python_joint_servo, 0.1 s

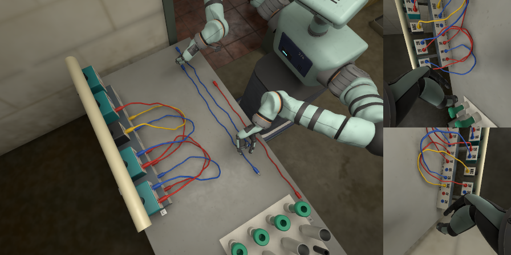R joints 136 76 -112 126 76 -85 70, 573 -244 177, 34 -61 -72, 89 46 3, 11, tips 13 23 104, 13 57 105, 5 36 62. L joints 136 72 -110 125 84 -96 75, 563 243 178, 25 69 -68, -92 38 4, 12, tips 13 -22 104, 12 -57 106, 6 -37 62. Torso joints 132. Base. Camera 807 295 912, -15 -30 -94, -87 50 -2
right.servo_j([2.370, 1.330, -1.956, 2.195, 1.325, -1.479, 1.224])
right.gripper.move(0.011)
right.move_thumb(0.013, 0.023, 0.104)
right.move_index(0.013, 0.057, 0.105)
right.move_middle(0.005, 0.036, 0.062)
left.servo_j([2.366, 1.256, -1.928, 2.175, 1.473, -1.669, 1.313])
left.gripper.move(0.012)
left.move_thumb(0.013, -0.022, 0.104)
left.move_index(0.012, -0.057, 0.106)
left.move_middle(0.006, -0.037, 0.062)
torso.move(0.132)
base.move(0.000, 0.000, 0.000)

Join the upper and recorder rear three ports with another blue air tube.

right.servo_j([2.383, 1.307, -2.005, 2.210, 1.409, -1.640, 1.401])
right.move_thumb(0.012, 0.022, 0.104)
left.servo_j([2.381, 1.253, -1.988, 2.195, 1.551, -1.797, 1.507])
left.move_thumb(0.013, -0.022, 0.105)
